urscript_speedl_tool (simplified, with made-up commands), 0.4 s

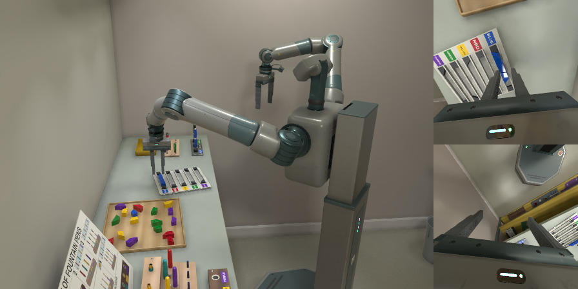R 260 583 2022, 0 100 0, -56 0 -83, 128. L -278 818 1664, 0 100 0, -100 0 -10, 32. Base. Camera 886, 0 38 93, 100 0 0

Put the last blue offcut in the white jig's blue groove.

right: speedl(in_tool([0.000, 0.002, -0.001, 0.00, 0.00, 0.00]), a=5)
right: rq_move(0)
left: speedl(in_tool([0.144, 0.030, -0.013, 0.00, 0.00, 1.24]), a=5)
left: rq_move(191)
set_base([0.000, 0.000, 0.000])
